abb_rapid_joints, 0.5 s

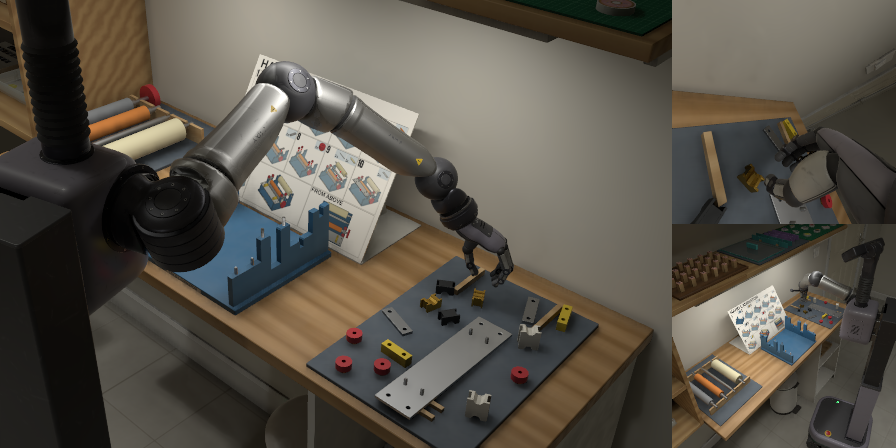R joints 112 -4 -45 83 26 -21 44, 515 -452 935, 0 0 -100, 21 -98 0, 21, tips 13 25 103, 18 57 104, 3 61 104, -10 63 102. Torso joints 816. Base. Camera -654 -753 1779, 75 38 -54, 46 -89 2
MoveAbsJ [111.5,-3.8,-45.2,83.5,25.7,-21.1,44.2], vmax, fine, tool0;
g_MoveTo 20.8;
Set_thumb [13.2,25.3,102.7];
Set_index [17.6,56.8,104.3];
Set_middle [3.4,60.6,104.3];
Set_ring [-10.4,62.5,102.3];
Set_torso [816.3];
Set_base [0.0,0.0,0.0];

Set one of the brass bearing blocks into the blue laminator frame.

MoveAbsJ [109.5,-3.9,-45.1,82.8,26.2,-20.3,45.3], vmax, fine, tool0;
g_MoveTo 32.6;
Set_thumb [12.3,16.6,104.2];
Set_index [17.6,62.0,104.9];
Set_middle [3.4,62.0,105.7];
Set_ring [-10.4,62.3,102.3];
Set_base [-0.1,0.2,0.0];
